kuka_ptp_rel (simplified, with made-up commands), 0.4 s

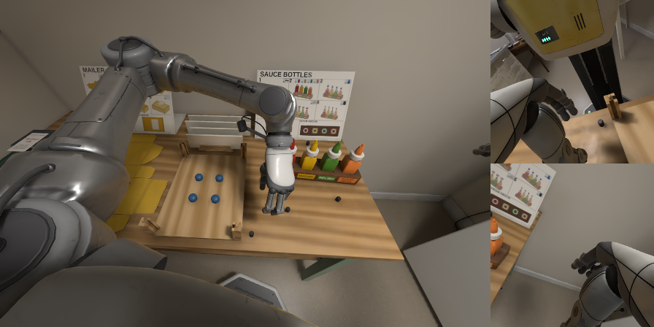R joints 54 105 -44 107 -87 59 -155, 538 -439 247, 0 0 -100, 100 0 0, 104, tips 9 -10 133, 25 112 135, 6 113 135, -11 113 131. L joints 89 49 -75 128 131 -70 -57, 363 49 132, -7 14 -99, 86 51 1, 54, tips 13 -16 134, 26 -86 135, 7 -86 135, -11 -43 71. Torso joints 695. Base. Camera 129 24 531, 62 22 -75, 33 -94 0

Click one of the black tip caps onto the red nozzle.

R: PTP_REL {A1 -0.10, A2 -0.06, A3 -0.07, A4 0.01, A5 -0.11, A6 -0.14, A7 0.04}
L: PTP_REL {A1 -4.27, A2 -1.94, A3 -7.28, A4 7.91, A5 -11.08, A6 7.26, A7 6.61}
L: GRIP(53.9)
SET_torso({t1 1.2})
